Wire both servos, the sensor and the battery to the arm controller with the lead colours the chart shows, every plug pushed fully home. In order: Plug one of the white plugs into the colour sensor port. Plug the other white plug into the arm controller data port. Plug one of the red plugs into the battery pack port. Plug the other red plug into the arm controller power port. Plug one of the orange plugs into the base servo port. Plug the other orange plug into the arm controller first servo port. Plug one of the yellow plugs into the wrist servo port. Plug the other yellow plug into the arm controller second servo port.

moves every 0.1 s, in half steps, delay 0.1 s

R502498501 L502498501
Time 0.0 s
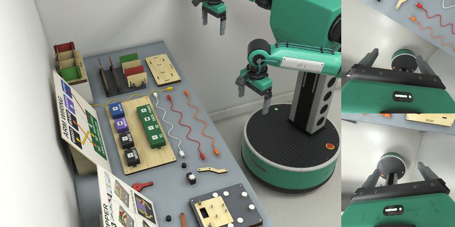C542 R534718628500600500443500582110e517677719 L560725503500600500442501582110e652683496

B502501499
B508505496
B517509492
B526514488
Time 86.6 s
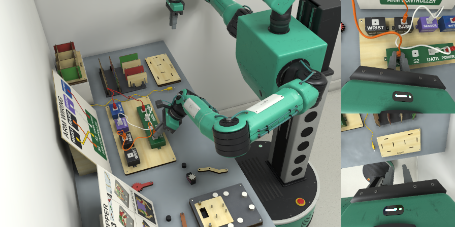C542 R487724650487599495468501595025e541715719 L466773517436576497495500600011e532698438

L500522498
hold
L502508498
L502500498
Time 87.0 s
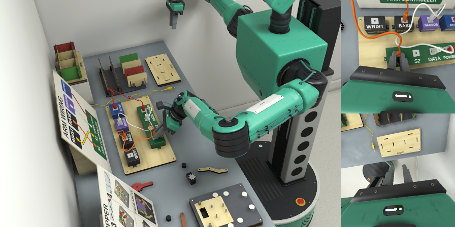C542 R487724650487599495468501595025e541715719 L466774517435576496495500600011e531699438

L502498498
L502496498
hold
hold
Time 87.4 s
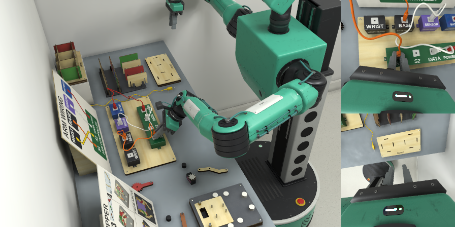C542 R487724650487599495468501595025e541715719 L466774517436577497495500600011e531699438

hold
L502496498500500500514
hold
L502496498
hold
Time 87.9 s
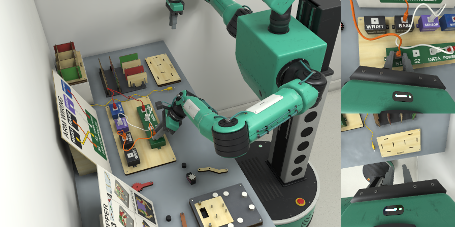C542 R487724650487599495468501595025e541715719 L466774517436577497495500600025e532698438

R500500492503500496496 L506490499
R495504476504500489500 L518478500
R487510456506500481500 L533460501e512468492
R480514439510500473500 L547444500501498496500
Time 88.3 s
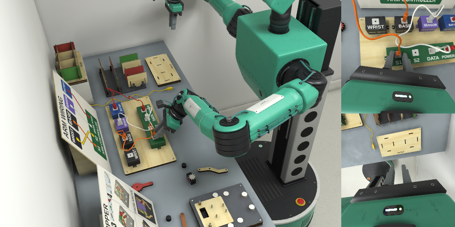C542 R486725648491599496468500595021e538712718 L467771517436577497495500600025e532697437

R475522423511500468500 L563428501500496492500
R470532410512500462500e380432436 L577418502500496490500
R468544406512500460500e379438422 L586414489500494488500
R470556410512500462500 L588418467501494486500
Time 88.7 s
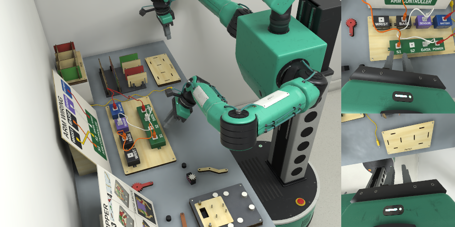C542 R480730632515599505468500595021e516699708 L480757518440580496493500600025e537686435

R474570419512500462500 L587424444501494486500
R478582430512500460500 L582430429501492486500e600464439
R479592443512500460500 L576438420501492484500e611476437
R483600454512500462500 L571442415501492484500e620492435
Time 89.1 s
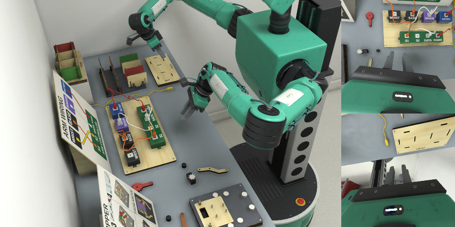C542 R474745615543589515468500595021e494694690 L498741508448585493488500599025e554676425

R487594463512500464500 L566446407503492484500e627508440
R490580469511500468500 L563454405503494484500e627522447
R492560478508500473500 L565462401501494484500
R495542485506500481500 L570468400501492484500
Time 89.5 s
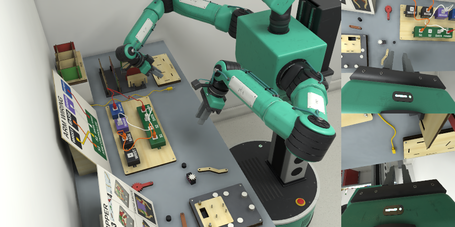C542 R471764606566572522468500595021e480702672 L512730489458590493483499598025e581677412

R498524491504500489500 L576476399503492486500
R501510496 L582484399503492486500
R502502500 L588490402501492484500
L593492407501494484500
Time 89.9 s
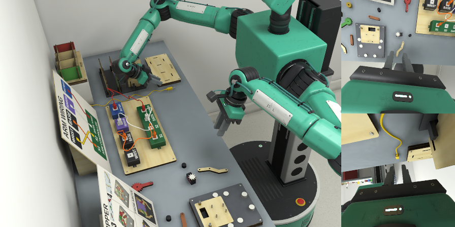C542 R470771604573564524469500595021e476706666 L527725468467594493477499597025e609690406

L591496406503494484500
L585498403503492484500
L576498408503492486500
L566498416501494486500
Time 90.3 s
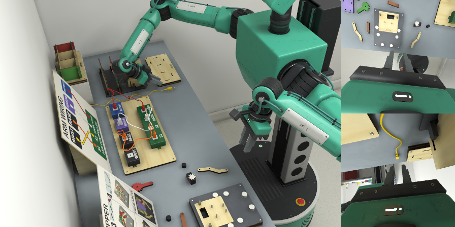C542 R470771604573564524469500595021e476706666 L546724448478597495473499596025e632706407

L555498432500494488500
L541498451502496492500e526532512
L525498470501498494500
L511498486
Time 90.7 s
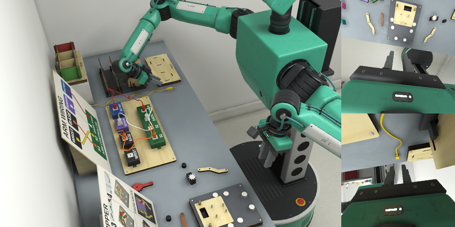C542 R470771604573564524468500595021e476707666 L558724433485599496469499595025e643715411

hold
hold
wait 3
R501500504 L501498504
hold
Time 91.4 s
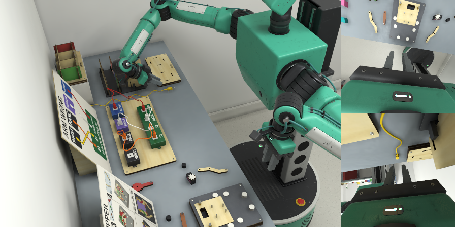C542 R470771604573564524468500595021e476707666 L559724431487599496469500595025e644716411

R501500504
hold
hold
R511504504498502500500
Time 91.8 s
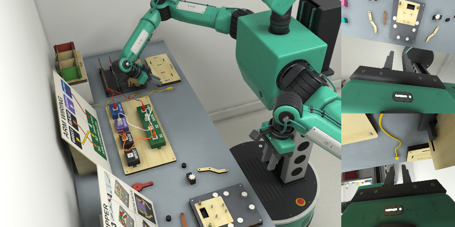C542 R470771604573564524468500595021e476707666 L559724432487599496469500595025e643716411

R523510507
R534518511500504500500e510504520
R540526514500506500500e512506521 Le498498500
R538538514
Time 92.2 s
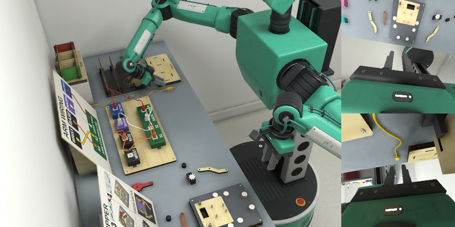C542 R474773605573564523470500595021e478708669 L559724432487599496469500595025e644716411

R532546511500504500500 L502500502
R519534506500504500500
R509522504
R502512500500502502500
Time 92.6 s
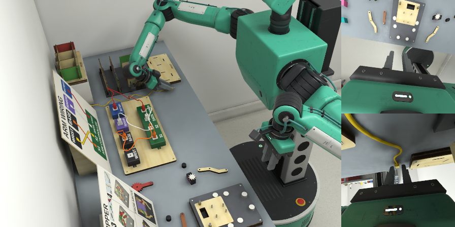C542 R480782608574564520473500596021e480711673 L559724432487599496469500595025e643716411

R502510500
R502506502
hold
R502502502500500500479
hold
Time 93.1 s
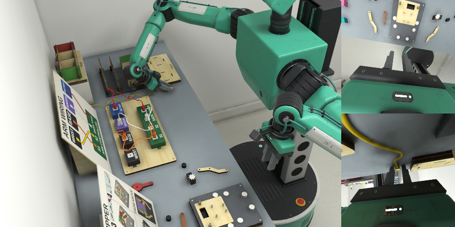C542 R480784607574564520474500597021e480712673 L559724432487599496469500595025e643716411

hold
hold
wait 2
R505486503
R509468504
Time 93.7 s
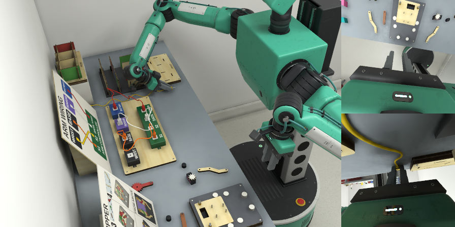C542 R480784607574564520474500597011e480712673 L559724432487599496469500595025e643716411

R513444505e511474515
R521426506e514466521
R531410510e521462529
R540400512e526462534
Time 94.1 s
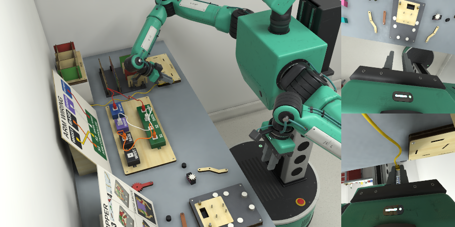C542 R484771609574565520474500597011e482707676 L559724432487599496469500595025e643716411

R550398514e528466532
R558402516e532468535
R566408518
R572412517
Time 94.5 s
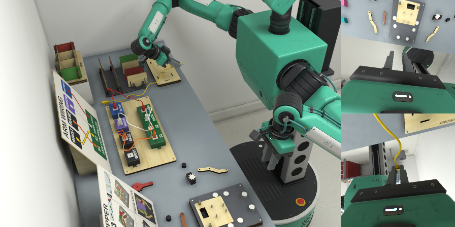C542 R495750612573565520474500597011e489699685 L559724432487599496469500595025e643716411

R580420510500502500500
R586426499500506502500e530478525
R588442477500510502500e518474514
R587460453499512504500e496472489
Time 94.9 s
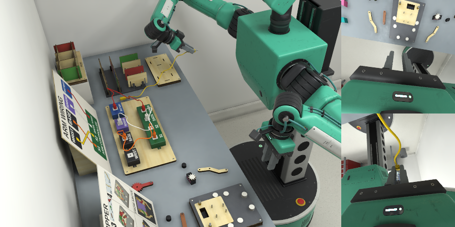C542 R512734613573566518476500597011e496695692 L559724432487599496469500595025e643716411

R577482426499514506500e472472466
R564502407497516505500e456470444
R552516398497516505500e446472427
R544524397498518508500e444474415
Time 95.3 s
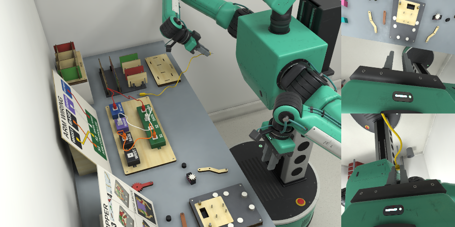C542 R527731596571570511486499599011e492688686 L559724432487599496469500595025e643716411

R542524394498518508500e444474407
R541522392496516507500e448472397
R539520392496516507500e453472390
R537520391498518510500e462470386
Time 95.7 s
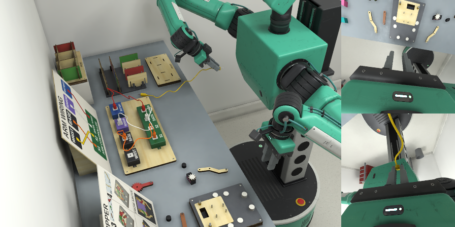C542 R536736574568574503497499600011e480682666 L559724432487599496469500595025e643716411

R535518391498518510500e469470381
R533514388498516508500e476472377
R533514388498516508500e487470375
R531514388498518508500e499468375
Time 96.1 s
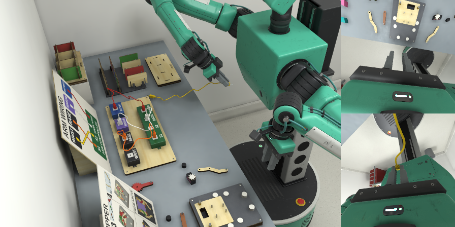C542 R543740554563577496507499600011e474675640 L559724432487599496469500595025e643716411

R531512388498518508500e507468377
R531512388498516508500e515470377
R533514388500516508500e526472377
R533514388500516508500e533474380
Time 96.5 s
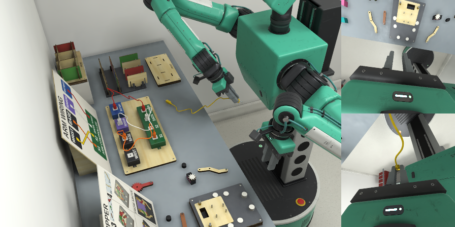C542 R550743527557581489520499598011e475668614 L559724432487599496469500595025e643716411

R531512388500516508500
R531512392500516508500
R529512400500516508500
R526510413498514508500
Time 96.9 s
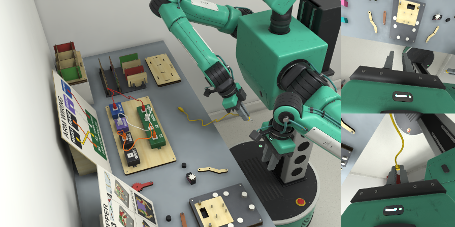C542 R556745507551585485530499595011e484663589 L559724432487599496469500595025e643716411

R520508433499510506500e538494436
R514506454500506502500e528498455
R507502477500504502500e515500475
Re504502491
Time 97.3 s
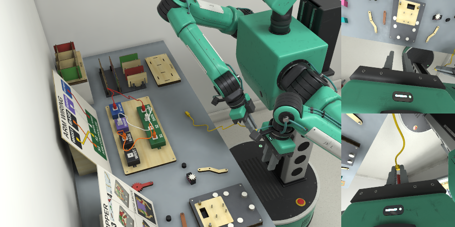C542 R561747492547587482537499593011e492661576 L559724432487599496469500595025e643716411

hold
hold
R482500498501502504500
R460500496506502511500
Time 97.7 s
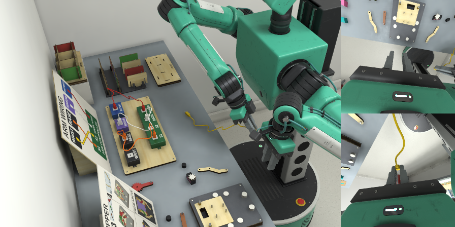C542 R560747491546587481538500593011e492661575 L559724432487599496469500595025e643716411

R438500495508504520500e519476498
R418502493511506525500e526470495
R396504491512508529500e524474493
R380506489514508531500e523480488
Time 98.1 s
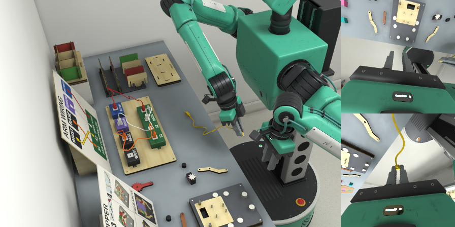C542 R548748490534593485540500591011e495657575 L559724432487599496469500595025e643716411

R374506488516508532500e522488482
R372506488516508532500e524494474
R374506488515508534500e523502468
R374506488515506534500e501528467
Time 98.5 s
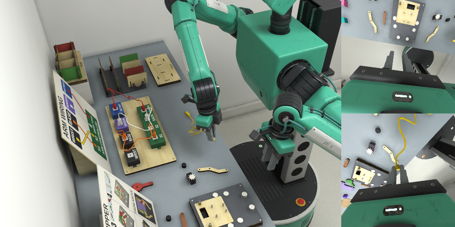C542 R518749486509599496547499588011e500654572 L559724432487599496469500595025e643716411

R374510488518506532500e480556469
R371514490518508532500e472572470
R373520494518508532500e474578470
R376526499518508532500e477580471
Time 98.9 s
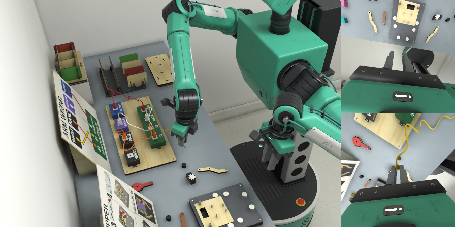C542 R491752483487599509551499586011e497663567 L559724432487599496469500595025e643716411

R378534506518508532500e480586469
R381540512520508533500e481596472
R383542523520508531500e482598478
R387538534520506531500e490580481
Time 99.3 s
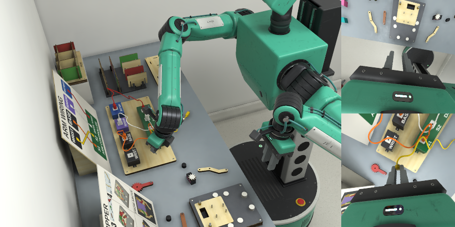C542 R465759484467591524557499582011e492681562 L559724432487599496469500595025e643716411

R406528542519506528500e492560490
R428516542516506524500e493544496
R452508537512504519500
R470504528510502512500
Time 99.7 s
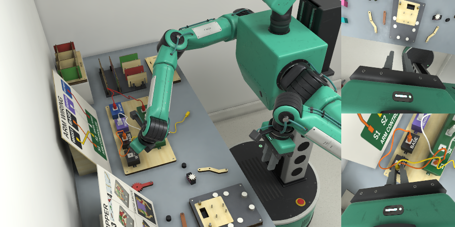C542 R447764491454581536561500579011e489694560 L559724432487599496469500595025e643716411

R485502515505500507500
R494500507
hold
hold
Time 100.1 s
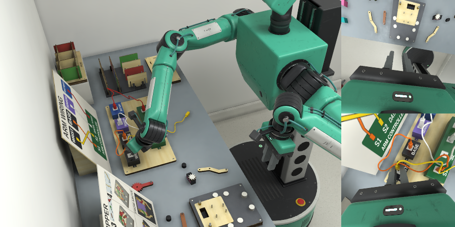C542 R442765495449577539561500579011e489695560 L559724432487599496469500595025e643716411

hold
R500508500
R498516498e502528490
R498516500e497536493
R500512502e497528495
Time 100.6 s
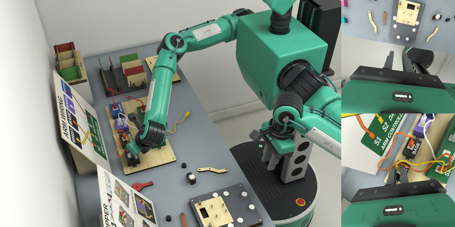C542 R442767494449577540561500579011e489697560 L559724432487599496469500595025e643716411

R501510504e499518494
R502508502
R502508502
R502506502
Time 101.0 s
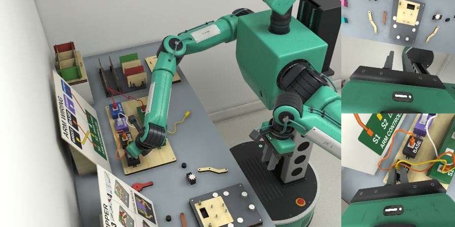C542 R442770494449576540561500579011e488700560 L559724432487599496469500595025e643716411

hold
hold
R502500502
R502494502500500500500
R504492501
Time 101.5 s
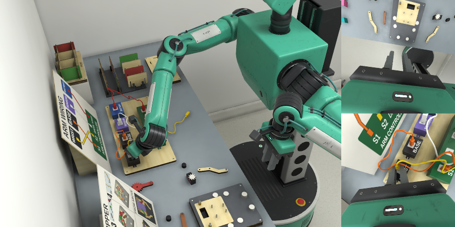C542 R442770494449576540561500579011e488701560 L559724432487599496469500595025e643716411

hold
R506500501
R504506503
R502508502
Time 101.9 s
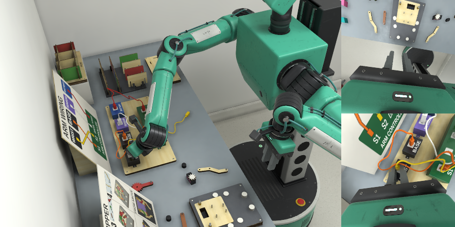C542 R443770494449576540561500579011e488700560 L559724432487599496469500595025e643716411

R502506502
hold
hold
hold
R502510502
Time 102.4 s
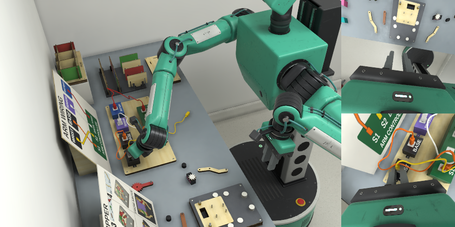C542 R442771494448576540561500579011e489701560 L559724432487599496469500595025e643716411

R502518502
R502522502
R502524502
R502524502
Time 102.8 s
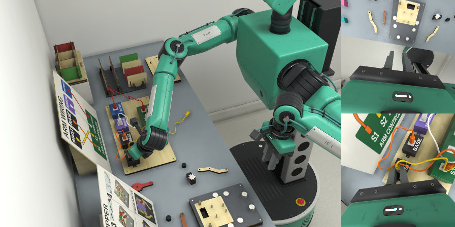C542 R442772494448575540562501579011e489702559 L560724432487599496469500595025e643716411

hold
R502508502
R502502502
R502498502
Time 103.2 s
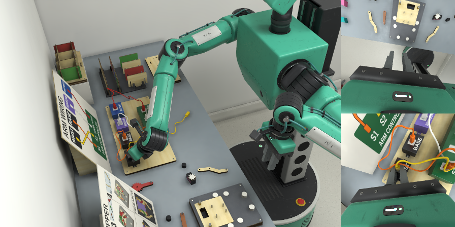C542 R442773494448575540562500579011e489703559 L559724432487599496469500595025e643716411

R502496502
hold
hold
R502496502498500500514
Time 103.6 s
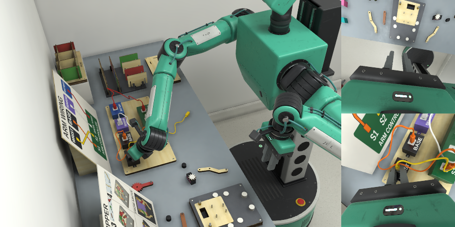C542 R442773494449576540561500579011e489703559 L559724432487599496469500595025e643716411

hold
hold
hold
R506492499
R511482494
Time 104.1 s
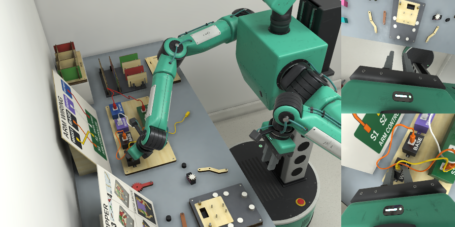C542 R442773494449576539561500579025e488702560 L559724432487599496469500595025e643716411

R520468490498496498500
R528454483493488493500
R533438480489480485500
R535426477486474479500
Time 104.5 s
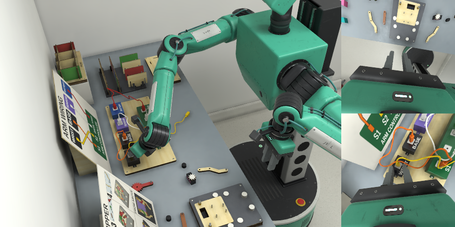C542 R446767491449578536558500581025e488698560 L559724432487599496469500595025e643716411

R539418479485468472496
R540414486486464469500
R543422507486462467500
R552438537487462465500
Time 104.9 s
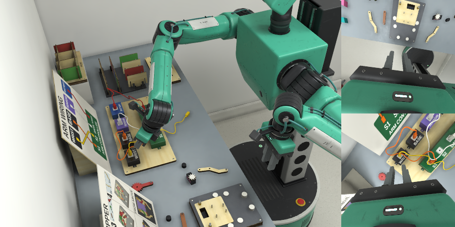C542 R454751486459590517538500592021e484687569 L559724432487599496469500595025e643716411

R555456562490460461500
R556472577494460460500
R554486585498460461500
R552494586500462461500
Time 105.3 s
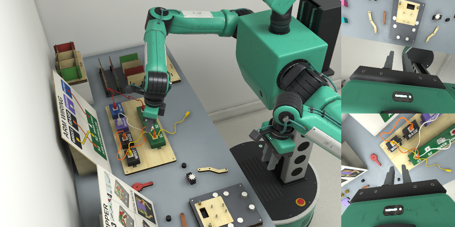C542 R465741497482598501510500600021e475683590 L559724432487599496469500595025e643716411

R550498586504462462500
R549504588506460460500
R547510587508460461500
R548520585512460462500
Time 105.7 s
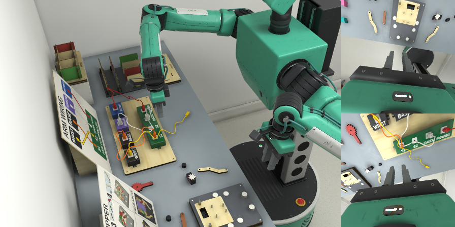C542 R476740515509600502480500598021e469689607 L559724432487599496469500595025e643716411

R545530581516460462500
R541540576517460465500
R539552569519460465500e496532509
R536560565521460466500e500504490
